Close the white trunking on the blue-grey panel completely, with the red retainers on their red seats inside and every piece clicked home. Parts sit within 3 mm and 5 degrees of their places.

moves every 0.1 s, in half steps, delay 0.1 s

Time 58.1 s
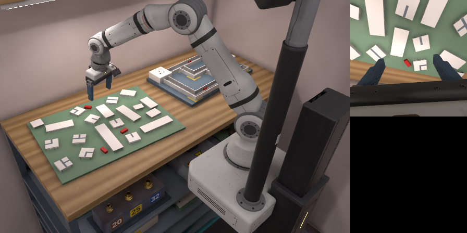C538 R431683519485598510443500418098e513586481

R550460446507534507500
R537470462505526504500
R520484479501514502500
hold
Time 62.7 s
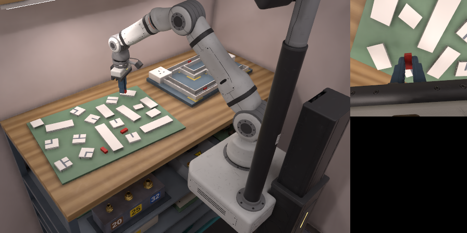C538 R453699549499600500468500405013e515593499

R632498538499518498500
R632500538500520500500
R632500538500520500500
R634498537501518497500
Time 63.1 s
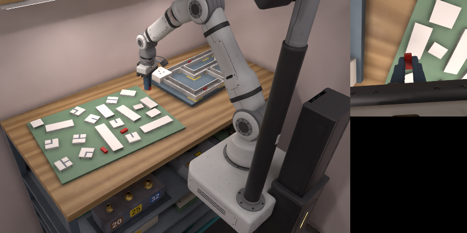C538 R480699556499600500455499411013e530584501

R634498537501518497500
R632500538502518499500
R632500538500518500500
R632500538499518498500
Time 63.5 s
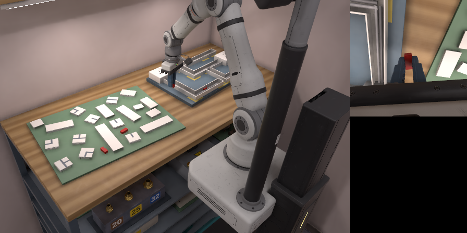C538 R507699564499600500444500417013e543580503

R631500536499518498500
R623502535501516497500
R611506531502514499500
R585510525502512499500
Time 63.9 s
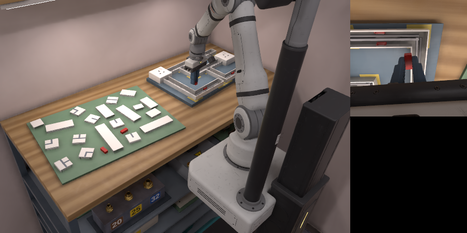C538 R534699571499600500434499425013e555578506

R561512519500510500500
R534510511
R516506506
R506502501
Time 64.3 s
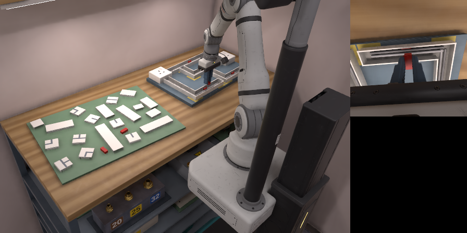C538 R547701575499600500429499429013e561579509

hold
hold
hold
R498512501
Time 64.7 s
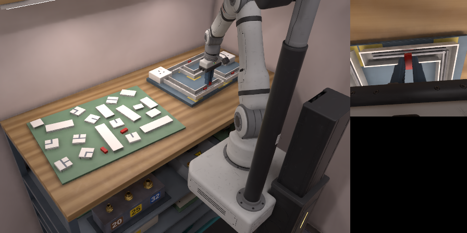C538 R548701575499600500429500429013e561579509

R498524501
R498530501
R500528500
R502524499
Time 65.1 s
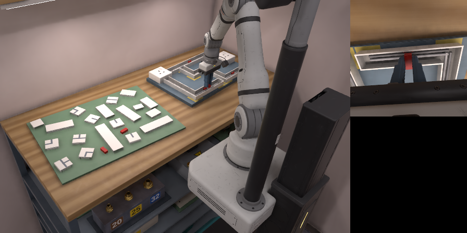C538 R548706575500600500429500429013e560581511

R500524500
R500520500
R500516500
R500516500
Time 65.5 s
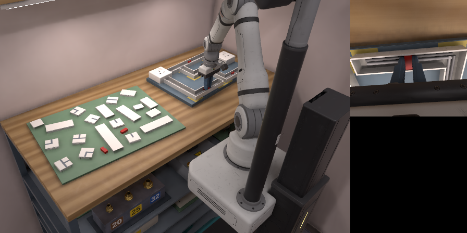C538 R548709575500600500429500429013e560583514

R500514500
R500504500
R500496500
R500494500
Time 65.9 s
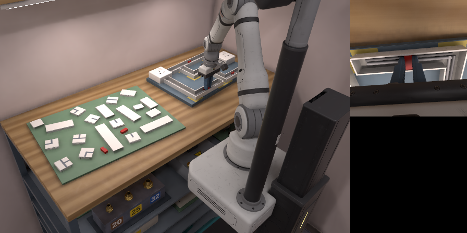C538 R548709575500600500429500429013e560583514

hold
hold
R500492500500500500510
R500492500502500499508
R500494500
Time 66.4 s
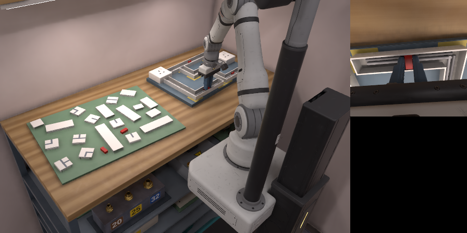C538 R548709575500600500429500429020e560582513

hold
R499486498
R495458493
R474446472
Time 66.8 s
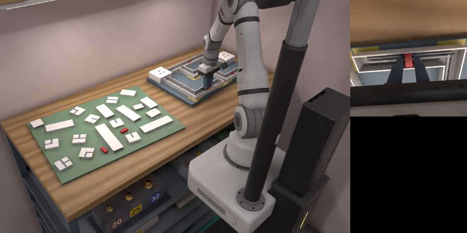C538 R548706575500600500429500429021e560582512

R441460441
R416480417
R408492408
R408498408
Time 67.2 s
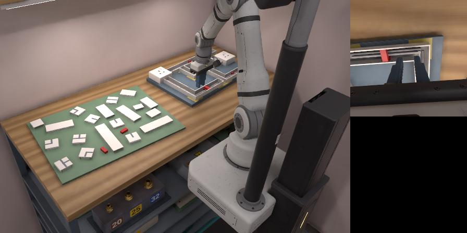C538 R535699563500600501429501429021e557575502

R408500408
R405500407
R407500406
R407500406498498501500
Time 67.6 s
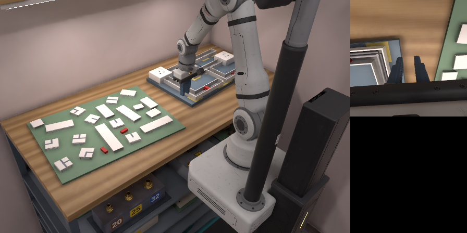C538 R516699544500600501429501429021e550572492

R408500408
R407500406
R405500407
R405500407
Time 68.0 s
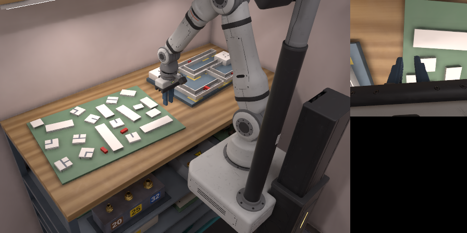C538 R498699525500600501430501429021e543571483

R405502407
R405502407
R405500407
R405500407
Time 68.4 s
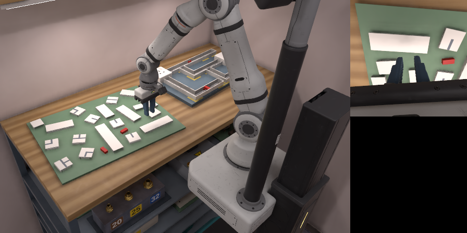C538 R478699506500600501430501429021e534572476

R405500407
R405502407500498500500
R405502407
R409504409
